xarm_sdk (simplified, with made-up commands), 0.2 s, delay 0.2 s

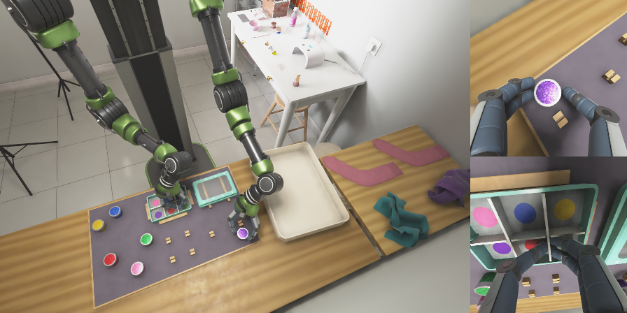R 477 -102 832, 21 4 -98, 7 100 6, 0, tips 0 -8 145, 12 9 146, -12 9 146. L 694 87 844, 51 -37 -78, -71 -69 -15, 44, tips 0 31 145, 12 -30 146, -12 -30 146. Base. Camera 894 -72 1751, -48 27 -84, 45 89 3
right.set_servo_cartesian([477.0, -101.8, 832.3, 176.8, 12.1, 175.2])
right.set_gripper_position(0)
right.move_thumb(0.0, -8.0, 144.9)
right.move_index(11.5, 8.9, 146.0)
right.move_middle(-11.5, 9.0, 146.2)
left.set_servo_cartesian([694.3, 86.6, 844.1, -169.4, -37.6, -52.6])
left.set_gripper_position(296)
left.move_thumb(0.0, 31.0, 145.2)
left.move_index(11.5, -30.0, 146.4)
left.move_middle(-11.5, -30.0, 146.4)
base.move(0.0, 0.0, 0.0)

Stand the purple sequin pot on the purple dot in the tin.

right.set_servo_cartesian([477.9, -103.2, 848.7, 176.8, 11.9, 174.7])
right.set_gripper_position(81)
right.move_thumb(0.0, -15.5, 144.9)
right.move_index(11.5, 15.3, 146.1)
right.move_middle(-11.5, 15.4, 146.2)
left.set_servo_cartesian([695.0, 87.0, 843.5, -169.4, -37.7, -52.6])
left.set_gripper_position(190)
left.move_thumb(0.0, 20.7, 143.3)
left.move_index(11.5, -22.0, 145.4)
left.move_middle(-11.5, -21.4, 145.4)
base.move(0.0, 0.2, 0.0)
